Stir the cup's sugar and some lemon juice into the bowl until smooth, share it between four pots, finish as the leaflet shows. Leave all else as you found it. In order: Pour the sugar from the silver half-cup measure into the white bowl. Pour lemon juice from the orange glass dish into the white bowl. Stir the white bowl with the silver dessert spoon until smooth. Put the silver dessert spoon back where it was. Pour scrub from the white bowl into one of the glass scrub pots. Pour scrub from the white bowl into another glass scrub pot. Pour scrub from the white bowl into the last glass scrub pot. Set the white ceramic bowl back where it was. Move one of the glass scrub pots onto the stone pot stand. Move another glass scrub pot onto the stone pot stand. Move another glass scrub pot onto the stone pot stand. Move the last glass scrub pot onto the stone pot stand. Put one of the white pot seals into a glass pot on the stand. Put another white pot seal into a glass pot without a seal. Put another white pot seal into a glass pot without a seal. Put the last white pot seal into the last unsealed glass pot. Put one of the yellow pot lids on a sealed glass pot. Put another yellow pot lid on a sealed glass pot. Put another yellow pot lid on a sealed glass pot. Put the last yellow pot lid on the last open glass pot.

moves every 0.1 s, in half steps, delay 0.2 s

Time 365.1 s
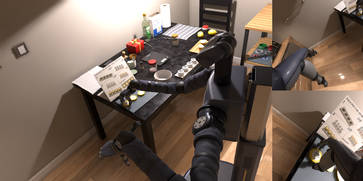C539 R445780563500600500423500564050t515515624i524580626m506580625r490541565l479539558e543749548 L453716399500600500586500449096t515512623i521394624m504394625r487393622l472396602e527683329

Rl501501498
Rr500500497l501501498
Rt502523495i498487498l500500498
R502488501r500501497l500500498
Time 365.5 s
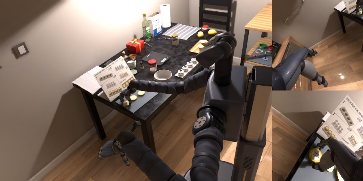C539 R445780563500600500423500564048t515516624i524579625m506578625r490541561l479540555e543749548 L453716399500600500586500449096t515512623i521394624m504394625r487393622l472396602e527683329

R505470503
R523456515500502500500r500501498l500501498
R550450534500504500500
R573458551500508500500r500501498
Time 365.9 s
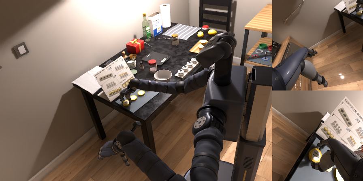C539 R446776563500600500424500564048t515516624i524579625m506578625r490541558l479540553e544748550 L452716399500600500586500449096t515512623i521394624m504394625r487393622l472396602e527683329

R585470556500508500500
R590480559500508500500
R590482559499508498500
R588482559499508498500
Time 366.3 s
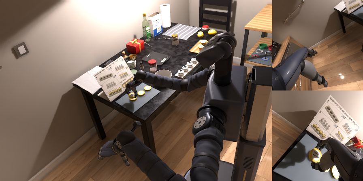C539 R462767574499600500427499568048t515516624i524579625m506578625r490542556l478541551e557751559 L453716399500600500586500449096t515512623i521394624m504394625r487393622l472396602e527683329

R588482559499508498500e573498541
R590484559499508498500
R590482559500508500500
R588482559500510500500
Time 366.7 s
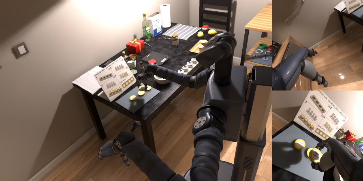C539 R481763587499600500431499573048t515516624i524579625m506578625r490542556l478541551e573752567 L452716399500600500586500449096t515512623i521394624m504394625r487393622l472396602e527683329

R588482559499510498500
R588484559499508498500
R588488559499508498500
R588494559500508500500
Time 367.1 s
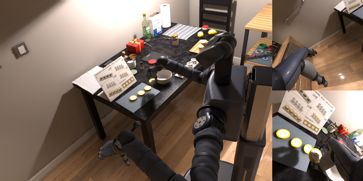C539 R498760598499600500436499577048t515516624i524579625m506578625r490542556l478541551e585750571 L453716399500600500586500449096t515512623i521394624m504394625r487393622l472396602e527683329

R588498559500508500500
R590500559499508498500
R590500559499510498500
R588504559500510500500
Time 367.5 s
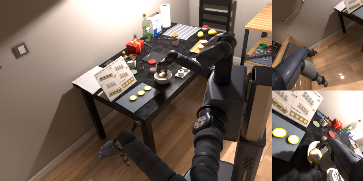C539 R518758611499600500440499580048t515516624i524579625m506578625r490542556l478541551e602748573 L453716399500600500586500449096t515512623i521394624m504394625r487393622l472396602e527683329

R588512559502508499500
R586522558501508498500
R585530556499508498500
R568532544500506500500
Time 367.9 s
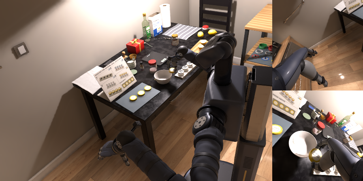C539 R540760625499600500446500584048t515516624i524579625m506578625r490542556l478541551e617748569 L453716399500600500586500449096t515512623i521394624m504394625r487393622l472396602e527683329

R538532525
R513524509502502499500
hold
R500502500
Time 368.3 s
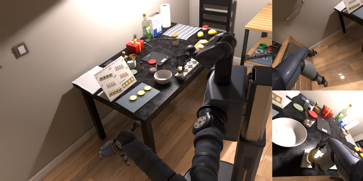C539 R552766633499600500449500586048t515516624i524579625m506578625r490542556l478541551e622749566 L453716399500600500586500449096t515512623i521394624m504394625r487393622l472396602e527683329

R500500500
hold
R498500501495500497500
R497500503490500492500
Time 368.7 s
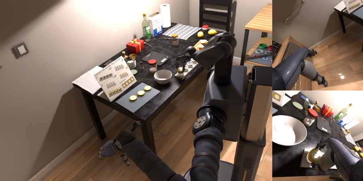C539 R552768633499600500450499586048t515516624i524579625m506578625r490542556l478541551e622750565 L453716399500600500586500449096t515512623i521394624m504394625r487393622l472396602e527683329

R498502507485500491500
R498506507483500492500
R497508505488500493500
R499508502493500496500
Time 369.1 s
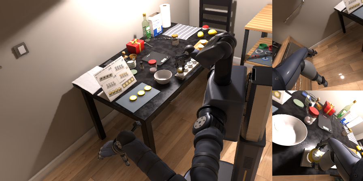C539 R552768634504600494450507586048t515516624i524579625m506578625r490542556l478541551e620747569 L453716399500600500586500449096t515512623i521394624m504394625r487393622l472396602e527683329

R501508498495500497500
R504504493
R506502490505500503500
R506504492515500509500
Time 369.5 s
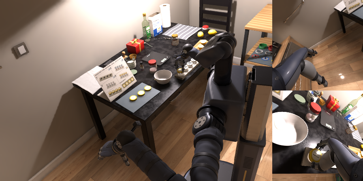C539 R552770633508599486450516585048t515516624i524579625m506578625r490542556l478541551e618745571 L453716399500600500586500449096t515512623i521394624m504394625r487393622l472396602e527683329

R503504495520500511500
R501504498517500510500
R500508500510500506500
R498512501505500503500
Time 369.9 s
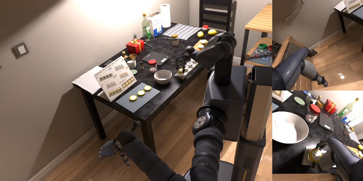C539 R552771633503600495450505586048t515516624i524579625m506578625r490542556l478541551e621749566 L453716399500600500586500449096t515512623i521394624m504394625r487393622l472396602e527683329

R498514501
R500516500
R502516499
R502516499
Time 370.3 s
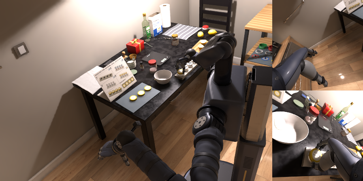C539 R552772633499600501450499586048t515516624i524578625m506578625r490542556l478541551e622751563 L453716399500600500586500449096t515512623i521394624m504394625r487393622l472396602e527683329

hold
hold
hold
R500508500t501512498i499494499m500495499
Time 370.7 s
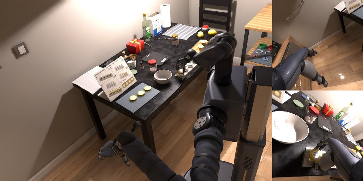C539 R552773633499600501450499586047t515516624i524578625m506578625r490542556l478541551e622752563 L453716398500600500586500449096t515512623i521394624m504394625r487393622l472396602e527683329

R500502500t500499500i500499500m500499500
R500500500t500498500i500501500m500501500
R500500500t500498500i500503500m500503500
R500490500t500497500i500504500m500504500
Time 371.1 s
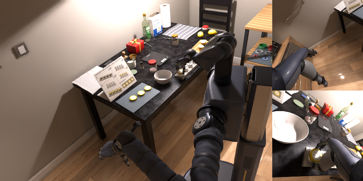C539 R552772633499600501450499586050t515514624i524579625m506579625r490542556l478541551e622751563 L453716399500600500586500449096t515512623i521394624m504394625r487393622l472396602e527683329

R500476500t500492500i500508500m500508500r500499502l500499502
R500462500t500493500i500506500r500497503l500499504
R500458500t500496500r500499506l500499503
R500462500r500499504l501499505
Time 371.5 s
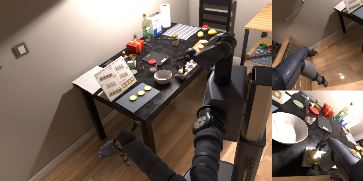C539 R552769633500600500450500586062t515508624i524585625m506585625r490541557l478540552e622750565 L453716399500600500586500449096t515512623i521394624m504394625r487393622l472396602e527683329

R500472500r500500503l501499504
R500484500r500500502l501499504
Rr500500502l500500502
Rr500500502
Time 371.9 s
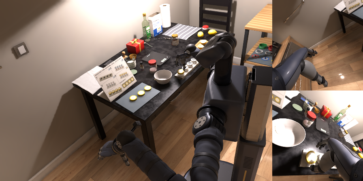C539 R552762633500600500450500586066t515506624i524587625m506587625r490540562l479539557e622748567 L453716399500600500586500449096t515512623i521394624m504394625r487393622l472396602e527683329

Rr500500502
R496500499r500500502
R478496487500498500500
R455492472500496500500
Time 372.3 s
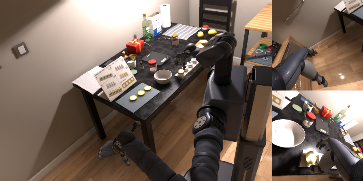C539 R552762633500600500450500586066t515506624i524587625m506587625r490540565l479539559e621748567 L453716399500600500586500449096t515512623i521394624m504394625r487393622l472396602e527683329

R431490458500494500500
R416488450500492500500
R410490447500490500500
R410494447500490500500
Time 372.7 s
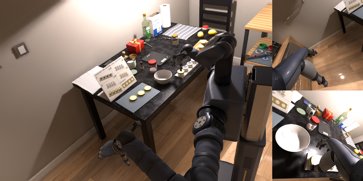C539 R543760627500600500447500585066t515506624i524587625m506587625r490540566l479539559e617747569 L453716399500600500586500449096t515512623i521394624m504394625r487393622l472396602e527683329

R409498445498490501500
R409500445498490501500
R412502447500490500500
R412504447501490502500
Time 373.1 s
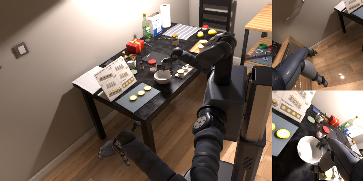C539 R523759616500600500441500581066t515506624i524587625m506587625r490540566l479539559e606746574 L453716399500600500586500449096t515512623i521394624m504394625r487393622l472396602e527683329

R409508445499490502500
R409514445498490501500
R412516447500490500500
R412518447501492502500
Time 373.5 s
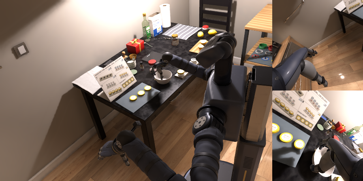C539 R503760604500600500436500576066t515506624i524587625m506587625r490540566l479539559e590748574 L453716399500600500586500449096t515512623i521394624m504394625r487393622l472396602e527683329

R412518447501492502500
R412518447501490502500
R412518447501490502500
R412518447500490500500
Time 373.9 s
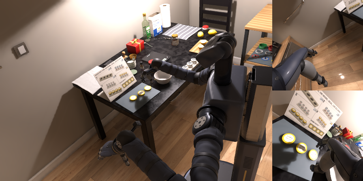C539 R484764593501600500431501572066t515506624i524587625m506587625r490540566l479539559e573750569 L453716399500600500586500449096t515512623i521394624m504394625r487393622l472396602e527683329

R413518446500490500500
R419518451501492502500
R446522467501494502500
R476524486
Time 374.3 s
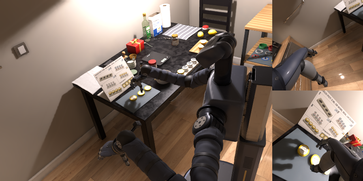C539 R464768581501600500425501566066t515506624i524587625m506587625r490540566l479539559e557749562 L453716399500600500586500449096t515512623i521394624m504394625r487393622l472396602e527683329

R495518497
hold
hold
hold
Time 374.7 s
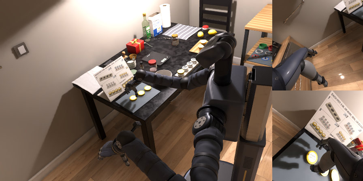C539 R456772577500600500423500564066t515506624i524587625m506587625r490540566l479539559e552749558 L453716399500600500586500449096t515512623i521394624m504394625r487393622l472396602e527683329

R501508502
R502516501
R502524499
R500528500
